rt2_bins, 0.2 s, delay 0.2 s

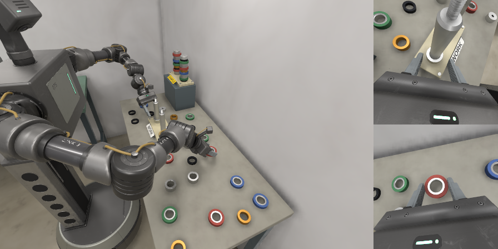R 710 -193 58, 68 18 -71, 25 -97 0, 56. L 475 165 65, 33 -62 -71, -88 -47 0, 62. Base. Camera 456 -729 667, 19 76 -62, 97 -23 1

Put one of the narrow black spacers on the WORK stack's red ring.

0 110 156 144 129 128 134 146 110 144 128 128 128 121 87 128 128 128
